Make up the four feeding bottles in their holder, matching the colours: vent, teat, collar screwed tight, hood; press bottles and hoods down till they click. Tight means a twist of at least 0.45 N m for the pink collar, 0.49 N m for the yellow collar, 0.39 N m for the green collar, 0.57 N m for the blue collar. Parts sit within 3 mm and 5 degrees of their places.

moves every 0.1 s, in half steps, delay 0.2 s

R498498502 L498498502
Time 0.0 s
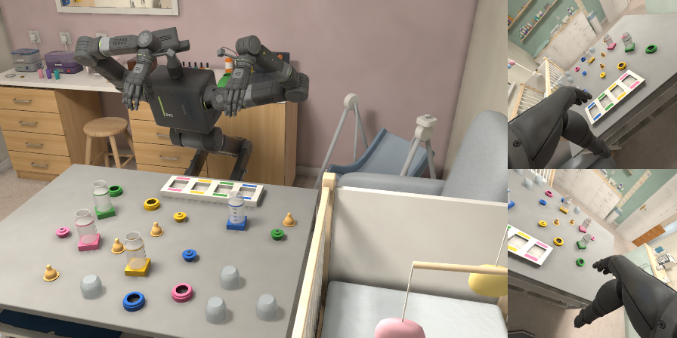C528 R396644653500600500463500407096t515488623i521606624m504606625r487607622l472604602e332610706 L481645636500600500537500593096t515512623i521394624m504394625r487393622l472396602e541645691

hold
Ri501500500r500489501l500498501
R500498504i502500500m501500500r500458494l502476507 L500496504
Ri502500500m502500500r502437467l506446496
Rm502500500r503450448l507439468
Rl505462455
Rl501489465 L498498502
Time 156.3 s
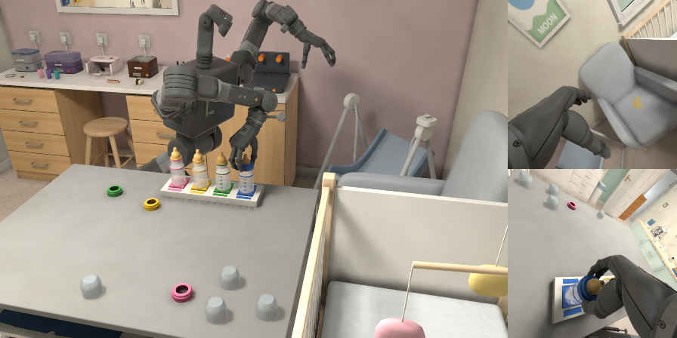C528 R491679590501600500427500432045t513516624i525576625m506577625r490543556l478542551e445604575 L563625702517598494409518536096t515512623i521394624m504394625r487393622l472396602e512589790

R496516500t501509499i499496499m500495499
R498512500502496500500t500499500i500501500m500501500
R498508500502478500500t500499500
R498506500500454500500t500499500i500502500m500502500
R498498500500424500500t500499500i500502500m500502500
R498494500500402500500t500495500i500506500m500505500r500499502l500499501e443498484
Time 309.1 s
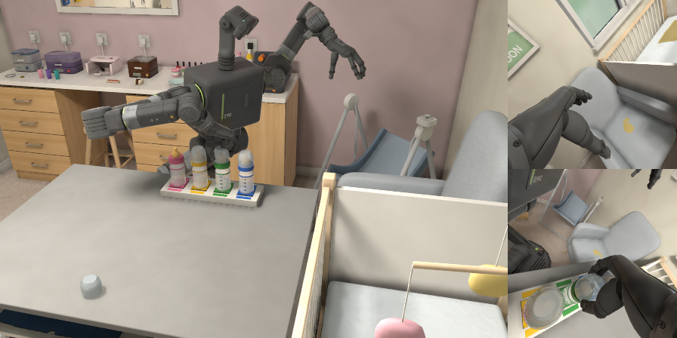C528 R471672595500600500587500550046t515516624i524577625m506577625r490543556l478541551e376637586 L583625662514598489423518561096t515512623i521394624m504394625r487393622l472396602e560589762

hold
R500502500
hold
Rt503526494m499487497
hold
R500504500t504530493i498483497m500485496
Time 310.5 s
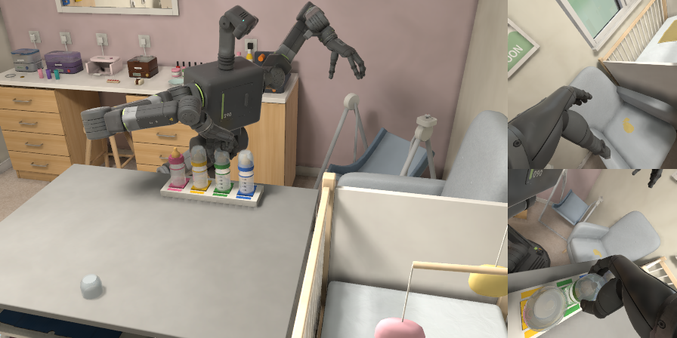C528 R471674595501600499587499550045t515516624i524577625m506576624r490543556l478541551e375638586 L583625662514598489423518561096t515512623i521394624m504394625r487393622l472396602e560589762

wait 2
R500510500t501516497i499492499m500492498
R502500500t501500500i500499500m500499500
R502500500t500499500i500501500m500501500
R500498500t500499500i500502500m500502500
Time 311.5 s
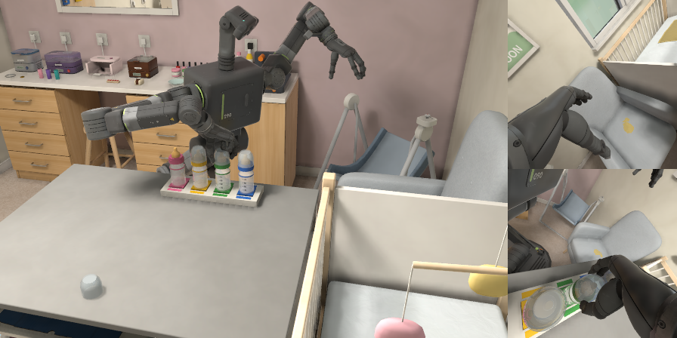C528 R471673595500600500587500550051t516513624i524579625m505578625r490543556l478541551e376638586 L583625662514598489423518562096t515512623i521394624m504394625r487393622l472396602e560589762

R487422477500512500500r500498507l501498506
R474422459500522500500r500499504l500499503
R457448434502534500500i500501500r500499503
R441476414502544502500r500500502l500500502
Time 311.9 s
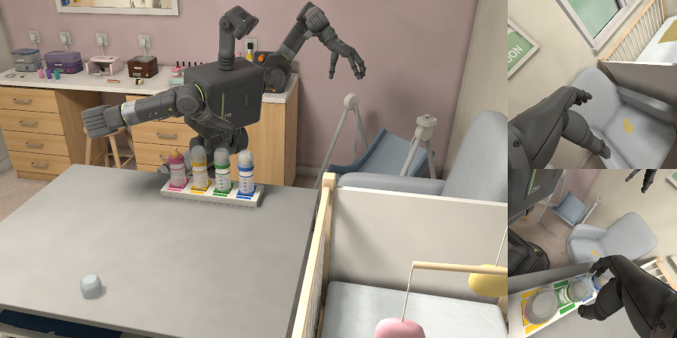C528 R470662593500600500588500547071t515504624i524590625m506590625r490541560l478540554e377636586 L583625662514598489423518561096t515512623i521394624m504394625r487393622l472396602e560589762

R434506401500550502500
R432522397498552500500r500500502
R432532395500554500500r500500502l500500502
R430534393500554502500r500500502e473530535
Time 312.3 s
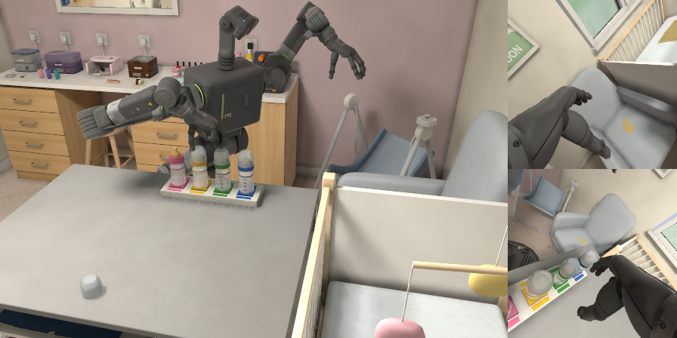C528 R459656577500600501598500520074t515502624i524591625m506591625r490541563l478540557e370640591 L583625662514598489423518562096t515512623i521394624m504394625r487393622l472396602e560589762

R430534393500554502500l501500501e481526525
R432534395498554502500e485522521 Le500498500
R432534395498554502500e489512516
R434532395498554500500l500499500e494506510
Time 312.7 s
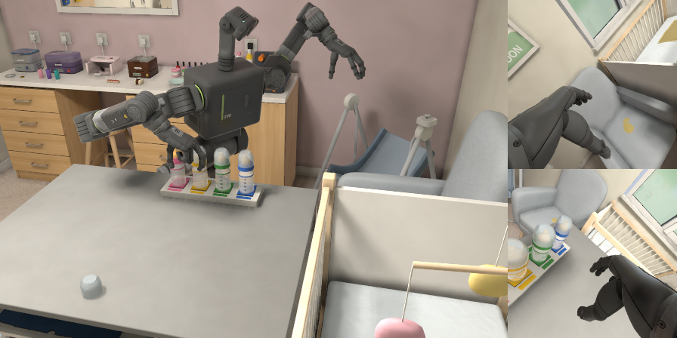C528 R445663555500600501599500483074t515502624i524591625m506591625r490541566l478540559e364646598 L583626662514598489423518561096t515512623i521394624m504394625r487393622l472396602e560590762

R432538395498554502500
R432534393498554502500
R434534393498554502500
R434534395498554502500
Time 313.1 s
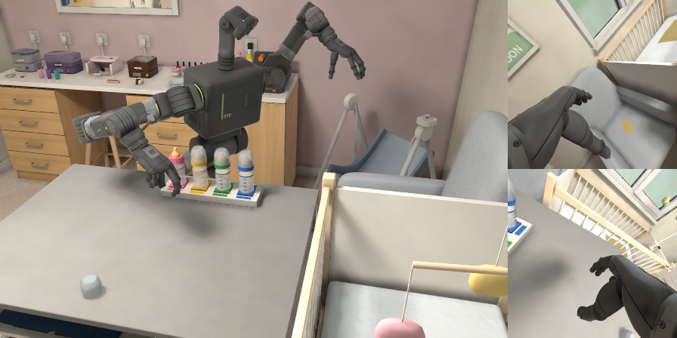C528 R430670534501600501585500447074t515502624i524591625m506591625r490541566l479539559e363647600 L583626662514598489423518562096t515512623i521394624m504394625r487393622l472396602e560589762

R432534395498554502500
R434532395498554500500
R434534393498554500500
R436534393498554502500
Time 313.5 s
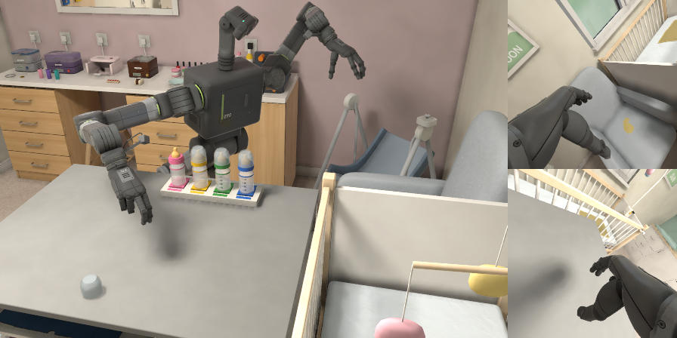C528 R416677513500600501559501419074t515502624i524591625m506591625r490541566l479539559e365645597 L583625662514598489423518561096t515512623i521394624m504394625r487393622l472396602e560589762

R436534395498554504500
R438536399498552502500e562476442
R446538410498546502500e570478443
R457536428496536502500
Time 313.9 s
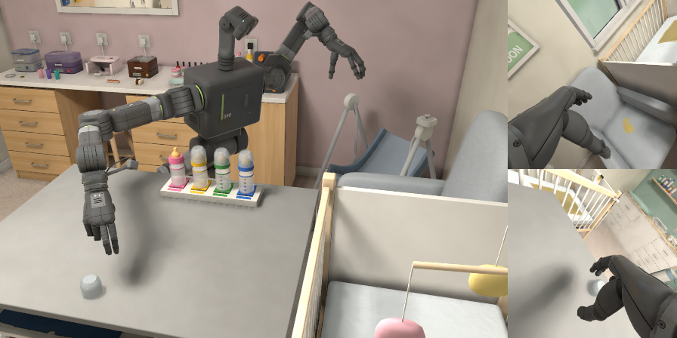C528 R402684491501600501525501403074t515502624i524591625m506591625r490541566l479539559e373641588 L583625662514598489423518561096t515512623i521394624m504394625r487393622l472396602e560589762

R474530453496524502500
R487520473498514502500
R498508490
hold
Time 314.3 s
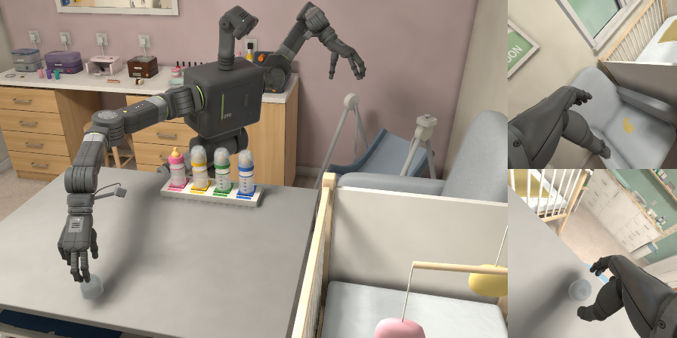C528 R392692477501600501498501400074t515502624i524591625m506591625r490541566l479539559e386639578 L583626662514598489423517562096t515512623i521394624m504394625r487393622l472396602e560589762

hold
hold
hold
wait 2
R502496502
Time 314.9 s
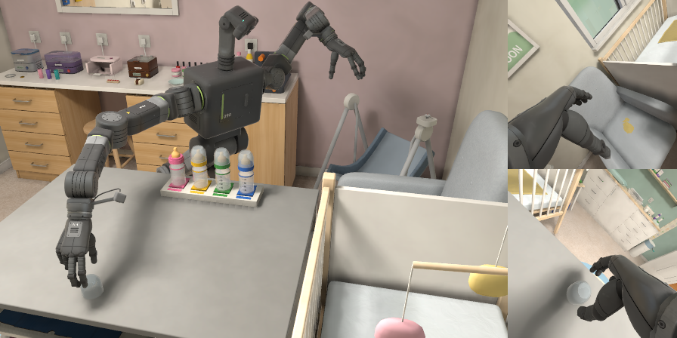C528 R392694475500600500496500400074t515502624i524591625m506591625r490541566l479539559e388639577 L583625662514598489423518562096t515512623i521394624m504394625r487393622l472396602e560589762

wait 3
R502512502t500507500i500495500m500495500
R500528502
R500544502t499507500i500495500m500495500
R500548502t499505500i500495500m500495500
R502544502t500505500i500495500m500495500
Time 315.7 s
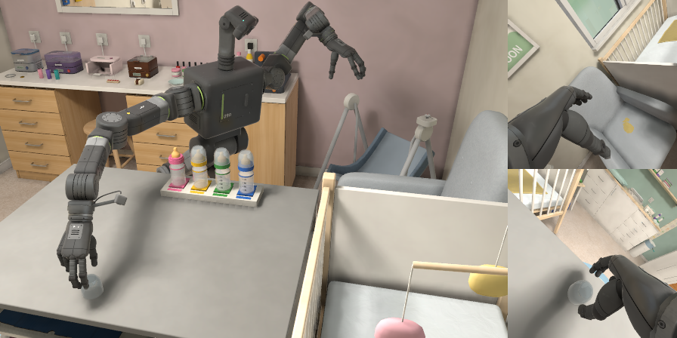C528 R392697475500600500496500400065t516507624i524587625m506587625r490541566l479539559e388640577 L583625662514598489423518562096t515512623i521394624m504394625r487393622l472396602e560589762

R502532502498500500500t500504500i500495500m500495500
R502516502t500504500i500495500m500496500
R500506504t500504500i500495500m500496500
R500500502t500504500i500495500m500496500
